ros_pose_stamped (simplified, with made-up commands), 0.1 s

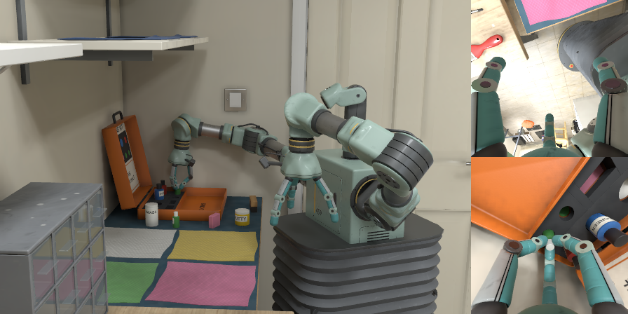R 358 -727 55, 11 -4 -99, 96 -27 11, 9, tips 0 -12 146, 11 7 147, -11 7 147. L 301 231 224, 0 0 -100, -17 -99 0, 142, tips 0 82 147, 71 -41 147, -71 -41 147. Base. Camera 889 1431 643, -33 -92 -21, -94 33 0
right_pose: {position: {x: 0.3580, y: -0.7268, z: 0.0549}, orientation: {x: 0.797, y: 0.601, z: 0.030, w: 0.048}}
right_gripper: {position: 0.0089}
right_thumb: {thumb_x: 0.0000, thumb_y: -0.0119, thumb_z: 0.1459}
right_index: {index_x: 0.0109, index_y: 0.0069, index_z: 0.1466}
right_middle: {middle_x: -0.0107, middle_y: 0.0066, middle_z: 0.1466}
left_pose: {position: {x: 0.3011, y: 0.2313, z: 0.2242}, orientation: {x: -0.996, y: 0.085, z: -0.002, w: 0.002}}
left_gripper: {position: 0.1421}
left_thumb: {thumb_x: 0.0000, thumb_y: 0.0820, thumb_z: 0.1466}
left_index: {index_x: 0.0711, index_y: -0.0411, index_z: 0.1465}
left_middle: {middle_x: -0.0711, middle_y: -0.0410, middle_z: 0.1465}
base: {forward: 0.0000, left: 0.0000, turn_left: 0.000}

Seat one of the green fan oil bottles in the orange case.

right_pose: {position: {x: 0.3580, y: -0.7270, z: 0.0546}, orientation: {x: 0.797, y: 0.601, z: 0.030, w: 0.048}}
right_gripper: {position: 0.0116}
right_thumb: {thumb_x: 0.0000, thumb_y: -0.0139, thumb_z: 0.1459}
right_index: {index_x: 0.0129, index_y: 0.0079, index_z: 0.1466}
right_middle: {middle_x: -0.0126, middle_y: 0.0076, middle_z: 0.1466}
left_pose: {position: {x: 0.3012, y: 0.2313, z: 0.2242}, orientation: {x: -0.996, y: 0.085, z: -0.002, w: 0.002}}
base: {forward: 0.0001, left: -0.0001, turn_left: 0.000}
